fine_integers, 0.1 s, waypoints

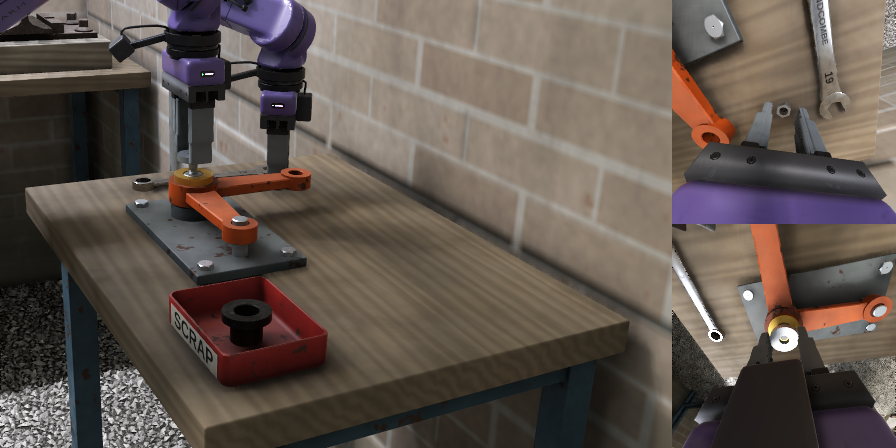R 457 -23 101, 0 0 -100, 7 -100 0, 38. L 616 73 29, 0 0 -100, 44 90 0, 34. Base. Camera 103 -1148 450, 42 84 -35, 90 -43 5
45694,-2292,10057,31389,1099,-9,3832,61576,7270,2915,-7022,-30603,24,3381,0,0,0

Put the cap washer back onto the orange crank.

45639,-2384,8889,31455,1100,-68,2844,61556,7149,1844,-7168,-30568,45,3381,65,0,0
